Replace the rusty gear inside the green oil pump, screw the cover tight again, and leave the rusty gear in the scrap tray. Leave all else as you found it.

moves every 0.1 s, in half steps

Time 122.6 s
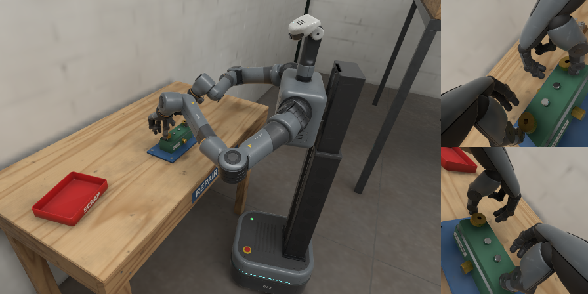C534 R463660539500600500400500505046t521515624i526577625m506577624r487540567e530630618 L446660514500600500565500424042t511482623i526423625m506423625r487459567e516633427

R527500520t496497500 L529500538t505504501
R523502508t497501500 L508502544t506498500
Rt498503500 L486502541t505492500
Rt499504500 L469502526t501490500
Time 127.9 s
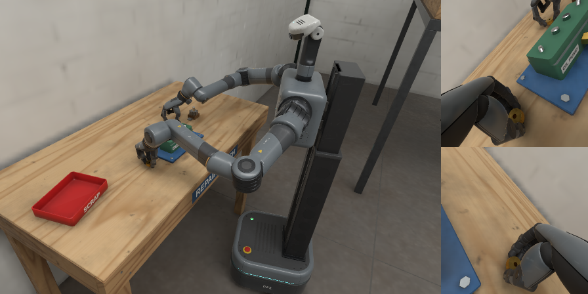C534 R448678572500600500400500506023t517527623i525564625m506567624r486543556e542635631 L437679487500600500565500424023t516474624i525434625m506434625r486458557e526635419

R500496500t500499500i500501500m500501500r500499501 L500494500t500501500r500501500
R501482502t500499500i500502500m500502500 L501476502t500501500i500498500m500498500
R502464503t500498500i500503500m500502500 L502456506t500502500i500497500m500498500
R508448507500502500500t500495500i501507500m500505500r500500501 L509438518500496500500t500505500i501493500m500494500r500500502
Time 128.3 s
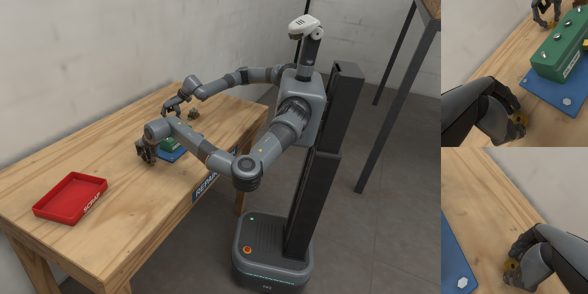C534 R448675572500600500400500506027t517525624i525566624m506569624r487542557e542634631 L437674487500600500565500424027t516476624i525432625m506432625r487459557e525633418

R518438514500504500500t500496500m500504500r500499505e505470516 L518428531500490500500t500510500i501489500m500489500r500501505
R528438524500508500500r500499505e516470525 L528430547500486500500t501514500i501485500m500485500r500502506
R538442534500514500500i500502500r500499506e524474529 L536438561500482500500t501517500i502484500m500483500r500501506
R547454542500516500500r500499505e532476533 L540454570500480500500t501517500i502483500m500483500r500500505
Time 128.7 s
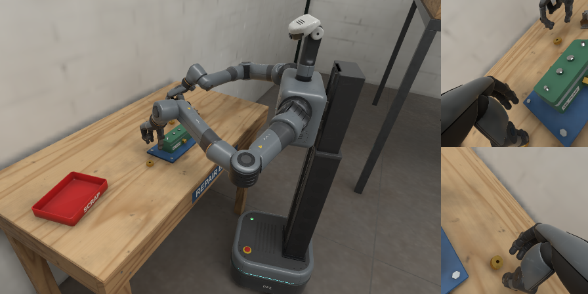C534 R454662577500600500401500512036t517521624i526572625m506573625r487541563e545628636 L442659497500600500572500431056t517490624i527416625m506417625r487460563e523629419

R553466548500516500500 L543470578500478500500
R558480551500518497500 L546482581500478500500r500500502
R560494553500518497500r500500501 L546492581500480500500r500500501
R554506549500514500500 L544504579500482500500r500500501
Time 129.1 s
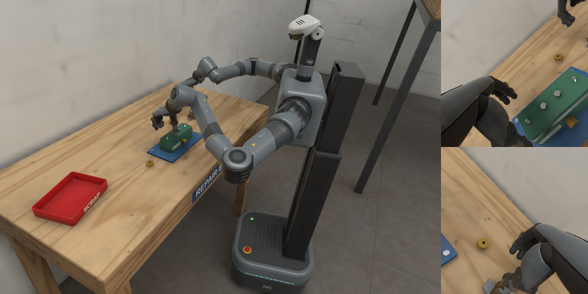C534 R466657589500600500403500525036t517521624i526573625m506573625r487540566e556625645 L452654515500600500583500444079t517501624i528405625m506405625r487460566e517631425

R548514541500512500500 L540512573500484500500
R536516531 L532516556500490500500
R523514520 L520516537500496500500
R513508510502502499500 L510510517
